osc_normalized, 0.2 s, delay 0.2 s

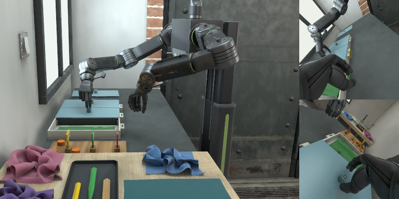R 579 7 82, 0 2 -100, 19 98 2, 40, tips 13 13 104, 20 65 105, 6 66 105, -9 34 54, -18 33 49. L 376 234 112, -8 -3 -100, -32 95 0, 18, tips 13 -24 104, 17 -55 105, 4 -55 105, -11 -55 102, -23 -56 92. Base. Camera 705 1534 501, -26 -93 -25, -96 26 3

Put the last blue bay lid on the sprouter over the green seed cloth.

[-0.040, -0.235, 0.021, -0.003, -0.004, -0.088, 0.00, 0.000, 0.000, 0.000, 0.000, 0.000, 0.000, 0.000, 0.000, 0.000, 0.000, 0.000, 0.000, 0.000, 0.000, 0.000, 0.000, 0.000, 0.000, 0.000, 0.000, 0.000, 0.55, 0.000, 0.000, 0.000, 0.000, 0.000, 0.000, 0.000, 0.000, 0.000, 0.000, 0.000, 0.000, 0.000, 0.000, 0.000, 0.000, 0.000, 0.000]
